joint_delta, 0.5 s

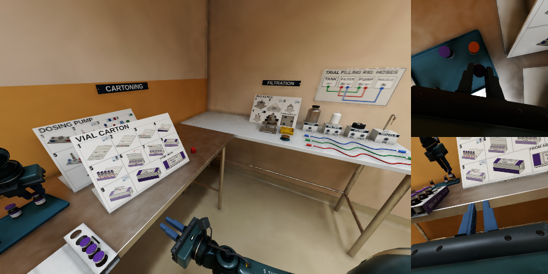R joints 10 32 -53 115 -50 -15 -103, 435 5 13, 74 67 1, 67 -74 0, 14. L joints 105 50 -115 68 90 -61 -142, 632 427 87, 40 12 -91, 32 -95 1, 21. Torso joints 357. Base. Camera 117 -28 459, 87 -28 -41, -31 -95 0

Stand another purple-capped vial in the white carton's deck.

R498499501499498502501500 L597540468711439422713497 B500500500
